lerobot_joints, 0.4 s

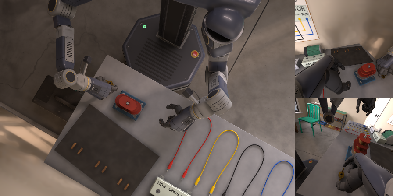R joints 43 49 -76 83 89 -87 -44, 393 -82 25, -37 3 -93, 8 100 0, 33, tips 15 14 124, 15 79 126, 6 44 74, -10 40 66, -21 39 60. L joints 48 26 -22 126 55 -108 25, 404 192 192, -1 -57 -82, -100 0 2, 25, tips 15 -19 124, 15 -75 126, 7 -44 74, -10 -40 66, -22 -39 60. Torso joints 598. Base. Camera 495 170 1440, -9 -5 -99, -49 87 0
{"right_j1.pos": 42.7, "right_j2.pos": 49.2, "right_j3.pos": -76.1, "right_j4.pos": 83.2, "right_j5.pos": 88.6, "right_j6.pos": -86.9, "right_j7.pos": -44.1, "right_grip.pos": 34, "right_thumb_x.pos": 15.1, "right_thumb_y.pos": 13.8, "right_thumb_z.pos": 124.3, "right_index_x.pos": 15.2, "right_index_y.pos": 79.4, "right_index_z.pos": 125.7, "right_middle_x.pos": 6.5, "right_middle_y.pos": 43.6, "right_middle_z.pos": 73.8, "right_ring_x.pos": -9.7, "right_ring_y.pos": 40.1, "right_ring_z.pos": 66.1, "right_little_x.pos": -21.5, "right_little_y.pos": 39.0, "right_little_z.pos": 60.0, "left_j1.pos": 47.7, "left_j2.pos": 26.0, "left_j3.pos": -22.3, "left_j4.pos": 125.6, "left_j5.pos": 54.9, "left_j6.pos": -108.2, "left_j7.pos": 25.4, "left_grip.pos": 26, "left_thumb_x.pos": 15.4, "left_thumb_y.pos": -19.0, "left_thumb_z.pos": 124.2, "left_index_x.pos": 14.8, "left_index_y.pos": -75.0, "left_index_z.pos": 125.6, "left_middle_x.pos": 6.7, "left_middle_y.pos": -43.7, "left_middle_z.pos": 73.6, "left_ring_x.pos": -10.2, "left_ring_y.pos": -40.2, "left_ring_z.pos": 65.9, "left_little_x.pos": -21.7, "left_little_y.pos": -38.7, "left_little_z.pos": 59.6, "t1.pos": 597.5, "forward.pos": 0.0, "left.pos": 0.0, "turn_left.pos": 0.0}

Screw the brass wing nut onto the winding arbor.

{"right_j1.pos": 42.6, "right_j2.pos": 49.0, "right_j3.pos": -76.1, "right_j4.pos": 82.8, "right_j5.pos": 88.5, "right_j6.pos": -86.7, "right_j7.pos": -44.5, "right_grip.pos": 23, "right_thumb_x.pos": 15.0, "right_thumb_y.pos": 19.4, "right_thumb_z.pos": 124.3, "right_index_x.pos": 15.2, "right_index_y.pos": 70.9, "right_index_z.pos": 125.7, "right_middle_x.pos": 6.5, "right_middle_y.pos": 43.6, "right_middle_z.pos": 73.9, "right_ring_x.pos": -9.7, "right_ring_y.pos": 40.1, "right_ring_z.pos": 66.1, "right_little_x.pos": -21.3, "right_little_y.pos": 39.0, "right_little_z.pos": 60.1, "left_j1.pos": 47.7, "left_j2.pos": 26.0, "left_j3.pos": -22.3, "left_j4.pos": 125.6, "left_j5.pos": 54.9, "left_j6.pos": -108.2, "left_j7.pos": 25.4, "left_grip.pos": 26, "left_thumb_x.pos": 15.6, "left_thumb_y.pos": -19.7, "left_thumb_z.pos": 124.2, "left_index_x.pos": 14.7, "left_index_y.pos": -75.1, "left_index_z.pos": 125.6, "left_middle_x.pos": 6.6, "left_middle_y.pos": -43.7, "left_middle_z.pos": 73.7, "left_ring_x.pos": -10.2, "left_ring_y.pos": -40.1, "left_ring_z.pos": 65.8, "left_little_x.pos": -21.5, "left_little_y.pos": -38.7, "left_little_z.pos": 59.7, "t1.pos": 597.5, "forward.pos": -0.2, "left.pos": 0.1, "turn_left.pos": 0.0}
